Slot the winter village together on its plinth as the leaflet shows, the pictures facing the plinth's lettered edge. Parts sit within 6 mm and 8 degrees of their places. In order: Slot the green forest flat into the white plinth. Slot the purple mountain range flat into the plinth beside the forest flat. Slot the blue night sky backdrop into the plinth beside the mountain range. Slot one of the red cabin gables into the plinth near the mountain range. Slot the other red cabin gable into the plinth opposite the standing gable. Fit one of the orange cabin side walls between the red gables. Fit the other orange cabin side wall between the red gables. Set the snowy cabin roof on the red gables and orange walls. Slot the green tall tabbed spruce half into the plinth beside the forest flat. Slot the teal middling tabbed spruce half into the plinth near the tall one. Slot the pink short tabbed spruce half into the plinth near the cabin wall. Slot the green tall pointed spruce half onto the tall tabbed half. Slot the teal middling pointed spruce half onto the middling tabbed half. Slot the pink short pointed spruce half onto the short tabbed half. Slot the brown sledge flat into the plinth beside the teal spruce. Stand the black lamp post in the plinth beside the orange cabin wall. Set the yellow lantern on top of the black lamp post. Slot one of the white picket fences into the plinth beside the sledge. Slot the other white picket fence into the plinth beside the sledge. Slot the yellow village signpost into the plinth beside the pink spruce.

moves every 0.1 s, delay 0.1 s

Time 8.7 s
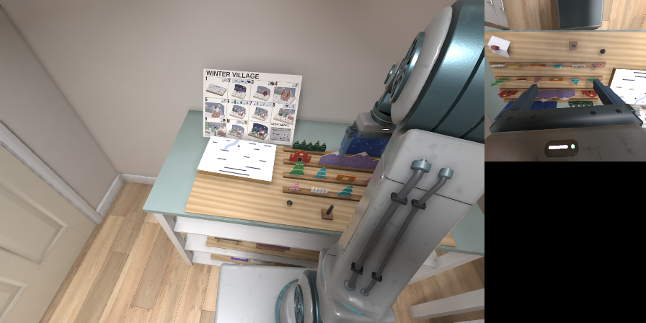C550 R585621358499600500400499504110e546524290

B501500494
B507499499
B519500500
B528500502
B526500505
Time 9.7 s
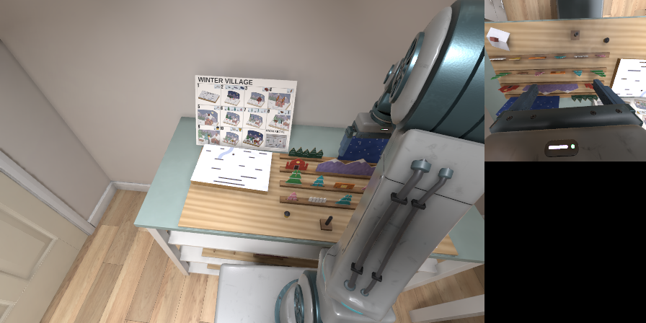C550 R585621358499600500400499504110e546524290

hold
hold
hold
hold
hold
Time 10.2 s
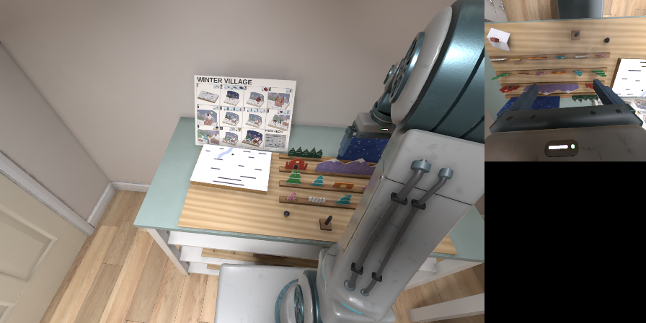C550 R585621358499600500400499504110e546524290

R497505507500506500460
R494511515500514500460
R490518525500522500460
R488523531500528500460
R486527536501532500460
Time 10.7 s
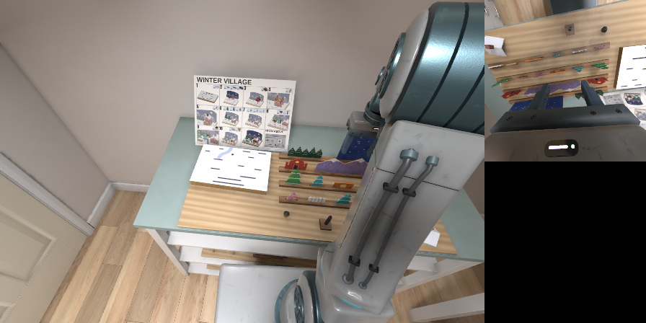C550 R582626365499600500404499528048e544527300

R485528539501535500487
R485528539501536500500
R484528538501536500500
R484528538501535500500
R485528539501535500500
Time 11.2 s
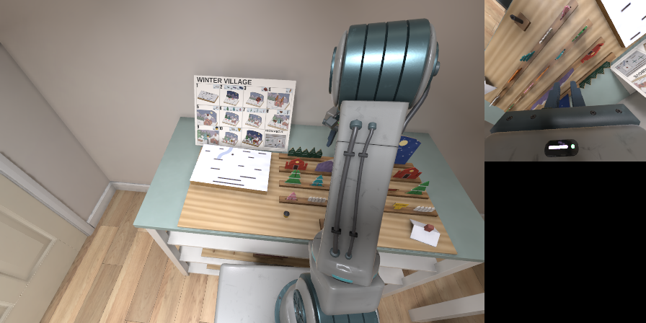C550 R574641385499600501440499580020e538539321

R485529539501536500500
R486528538501536500500
R487525532501532500500
R490521526501528500500
R493517518501518500500
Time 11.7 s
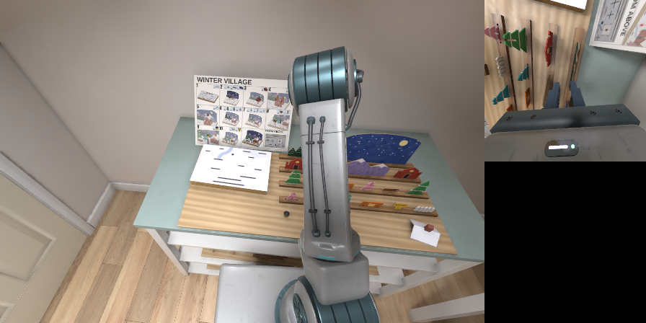C550 R567656404500600501497499600020e531555337

R496513511
R498507504501501500500
R500502501
hold
hold
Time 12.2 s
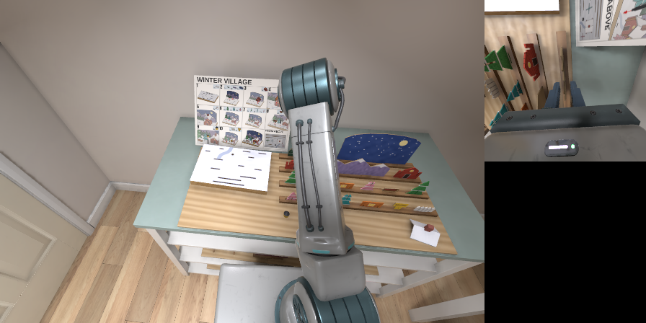C550 R565660408500600502509498600020e530558339

R500507499499500500500
R499515498498501499500
R499520499
R500521500
R501519500
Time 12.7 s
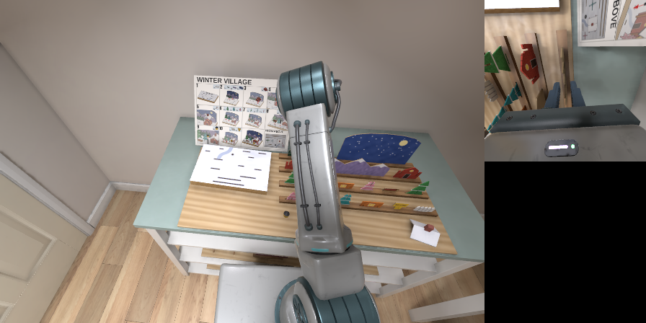C550 R565667408501600500510500600020e530562342

R500516499e498509506
R499510500
R499504500500499500480
R501501500
R501500500500500500500
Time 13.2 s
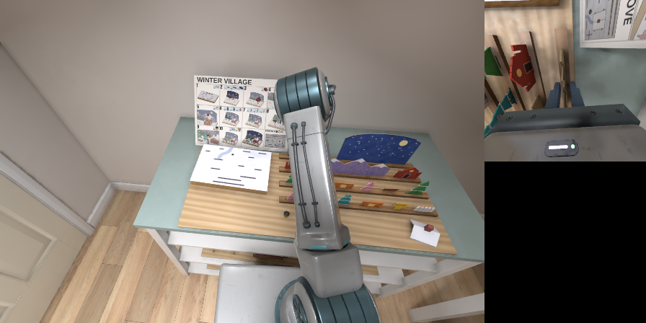C550 R565673408501600500509500600002e530565344

hold
R500499500
R500490500
R498479499
R494468497500497500500
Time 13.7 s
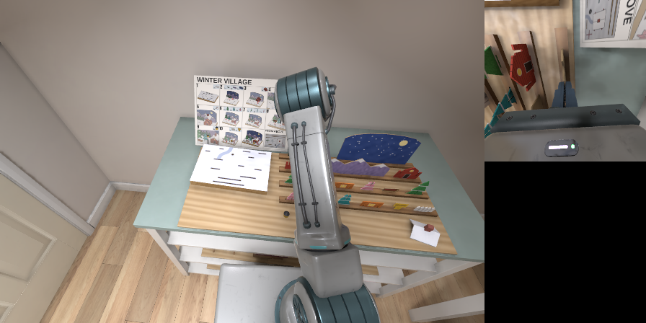C550 R565670408501600500509500600002e529562342

R489464494500493500500
R484469492500481500500
R482478491500469500500
R479485490500463500500
R477488489499462500500
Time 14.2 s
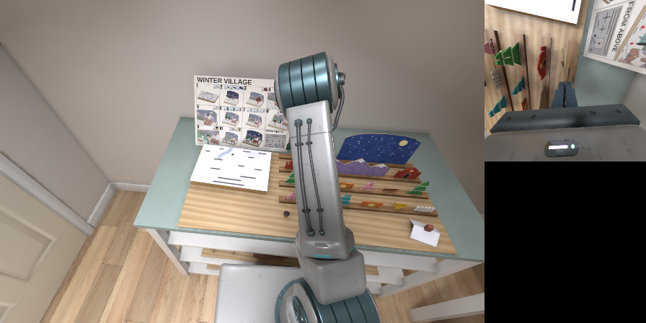C550 R557655404501600501476499597002e528551333

R475488488499462500500
R474489488500462500500
R474491487500462500500
R474493487500462500500
R475495487499462500500
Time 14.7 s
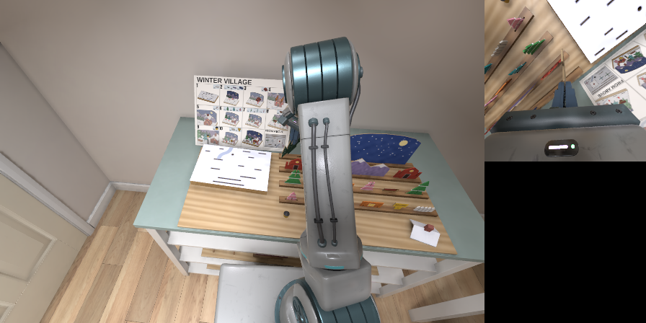C550 R544650398500600502419499558002e528542324

R475497488500462500500
R474500488500462500500
R474502487500462500500
R474504487500462500500
R474506487499462500500e497497495
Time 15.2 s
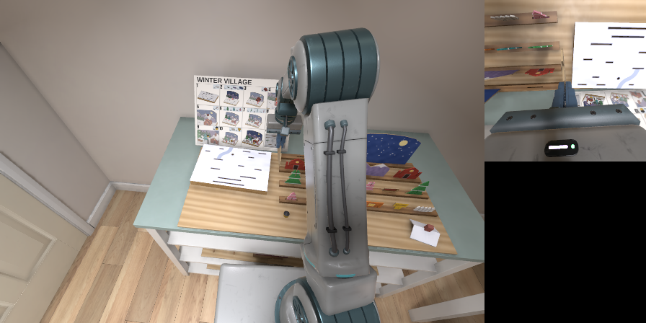C550 R530649391499600502400499492002e530538319

R474508488499462500500
R473510488500462500500
R474513487500462500500
R475513488500462500500
R477514489500462500500
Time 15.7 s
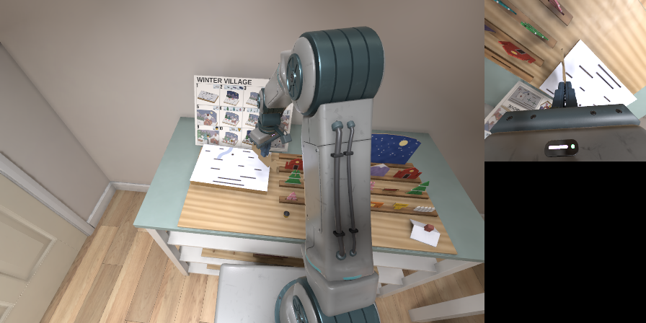C550 R517654384498600501429500429002e529538319

R479512490500463500500
R482511491500466500500
R484510493500471500500
R486511494500482500500
R489511495
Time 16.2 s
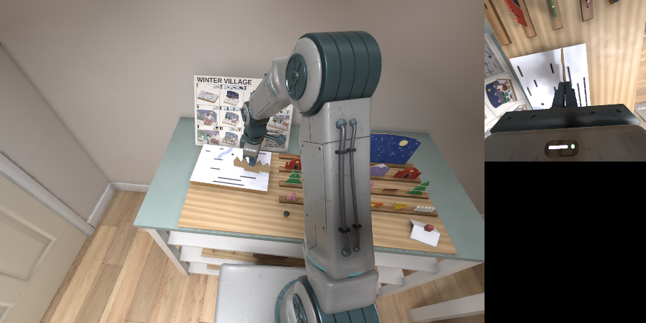C550 R507660379498600500482500402002e529540321

R493507496
hold
hold
hold
R502502500
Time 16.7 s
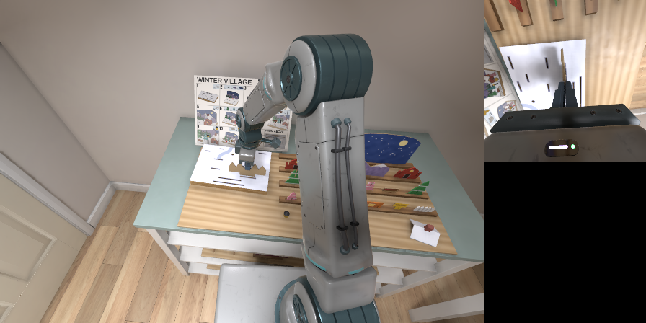C550 R504663378498600500484500401002e528540322

R503503499499500501500
R503506499
R501509499
R499509500
R499506500
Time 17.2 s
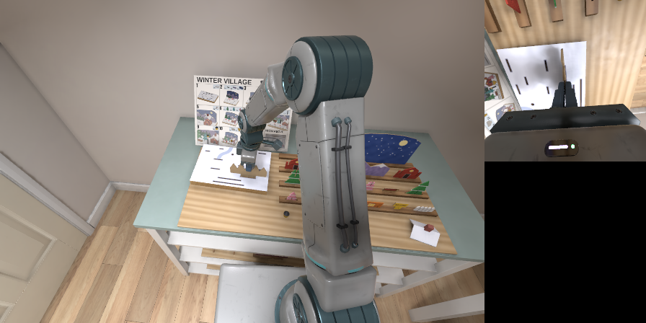C550 R505666378497600499484499401002e528542324

R500506500
R500507500
R500507500
R500505500
hold
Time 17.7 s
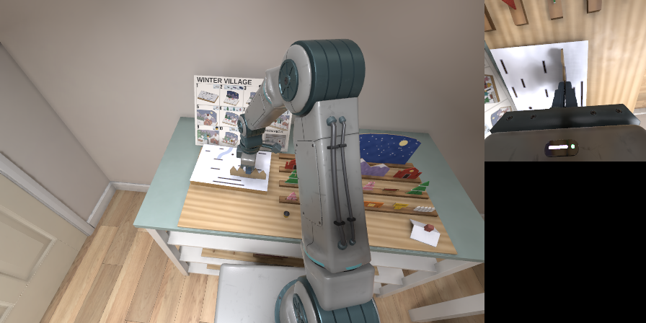C550 R505669378497600499484499401002e528543325

hold
R500502500500500500512
hold
hold
hold
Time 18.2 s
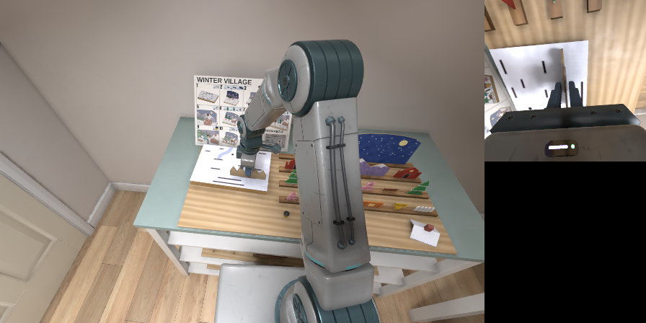C550 R505670378497600500484499401014e527544326

R501494500
R501486500
R505475500500500500505
R511467500
R522468501
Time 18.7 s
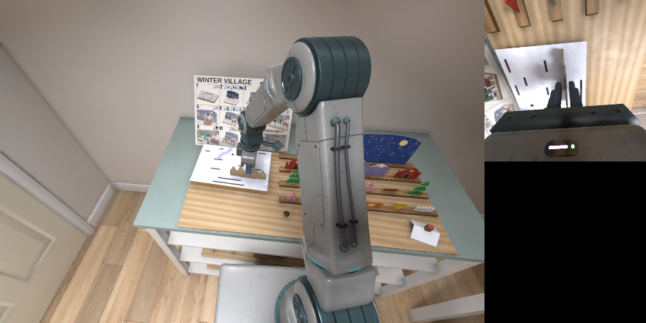C550 R506662378497600500484499401019e530539320

R536478502
R546488503500499500500
R551495504
R553498503500499500500
R553499503
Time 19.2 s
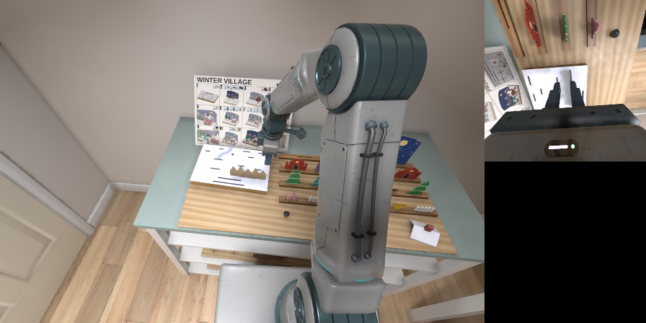C550 R527654379497600500485500401019e542535316

R553499503500499499500
R553499503e518502501
R553499503500499500500e519503501
R553499503500499500500
R554499503500499500500
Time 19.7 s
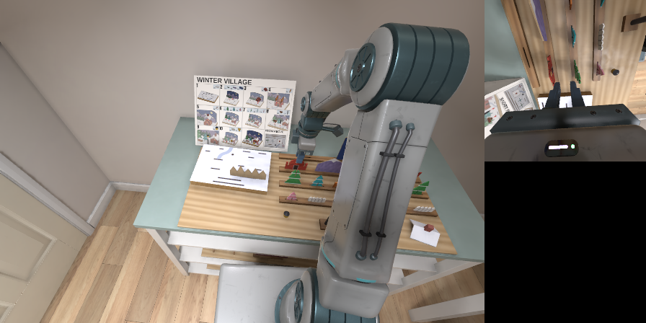C550 R555653381497600500487500401019e553536316

R553499504500499499500
R552499503500499499500
R552499503500499500500
R553499503500499500500
R553499504
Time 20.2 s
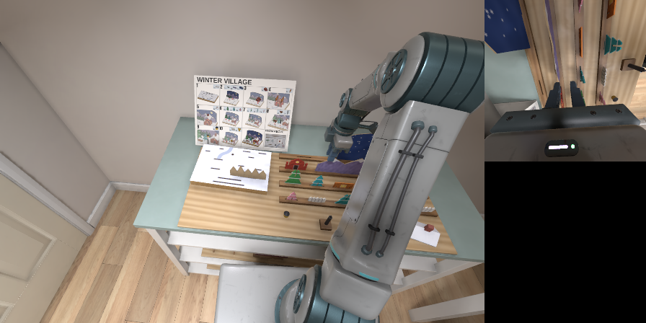C550 R583653383497600500489500401019e566541317

R550500504500499500500
R546500503500499500500
R538503503
R526505502
R514505501
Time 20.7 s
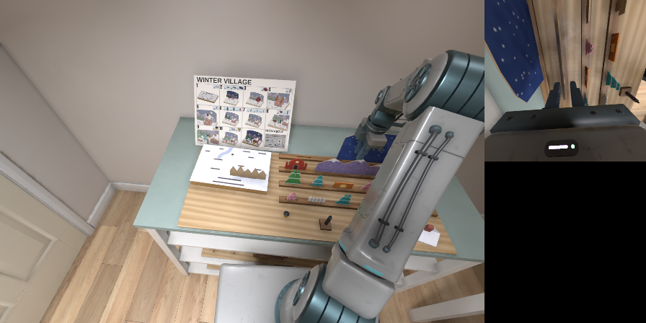C550 R607653386497600500490500400019e577547320

hold
R501500500
hold
hold
R499508501
